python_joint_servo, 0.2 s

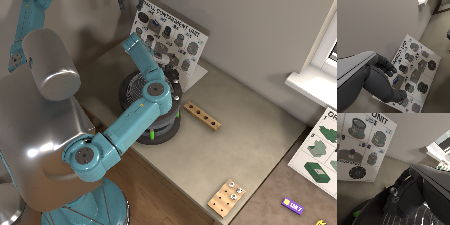R joints 106 -7 -94 73 62 -98 106, 557 61 947, -2 2 -100, 88 -47 -3, 10, tips 17 29 106, 18 64 107, 7 45 63. L joints 128 56 -93 90 94 -75 19, 580 300 1122, 0 0 -100, -96 29 0, 49, tips 16 -15 124, 21 -79 125, 4 -79 125. Torso joints 233. Base. Camera 9 -752 2050, 34 46 -82, 81 -59 0
right.servo_j([1.852, -0.123, -1.636, 1.273, 1.082, -1.707, 1.858])
right.gripper.move(0.010)
right.move_thumb(0.017, 0.029, 0.106)
right.move_index(0.018, 0.064, 0.107)
right.move_middle(0.007, 0.045, 0.063)
left.servo_j([2.239, 0.985, -1.620, 1.577, 1.638, -1.302, 0.335])
left.gripper.move(0.049)
left.move_thumb(0.016, -0.015, 0.124)
left.move_index(0.021, -0.079, 0.125)
left.move_middle(0.004, -0.079, 0.125)
torso.move(0.233)
base.move(0.000, 0.000, 0.000)

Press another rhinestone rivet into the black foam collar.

right.servo_j([1.851, -0.123, -1.636, 1.272, 1.083, -1.706, 1.857])
right.gripper.move(0.014)
right.move_thumb(0.016, 0.026, 0.106)
right.move_index(0.017, 0.067, 0.107)
left.move_index(0.021, -0.078, 0.125)
left.move_middle(0.004, -0.078, 0.125)
